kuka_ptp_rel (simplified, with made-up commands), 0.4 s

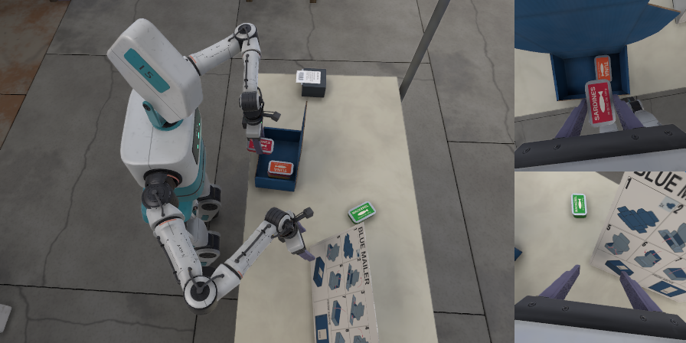R joints 93 68 -98 117 69 -70 41, 501 -308 949, 41 -1 -91, 20 -97 10, 96. L joints 98 33 -91 125 92 -89 85, 353 91 989, 11 0 -99, -13 -99 -1, 60. Torso joints 386. Base. Camera 359 -708 2208, -2 48 -87, 100 -3 -3

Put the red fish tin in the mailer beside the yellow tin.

R: PTP_REL {A1 -0.06, A2 0.14, A3 -0.01, A4 0.12, A5 -0.06, A6 0.04, A7 0.01}
L: GRIP(53.6)
SET_base({forward -7.7, left -0.7, turn_left 8.63})
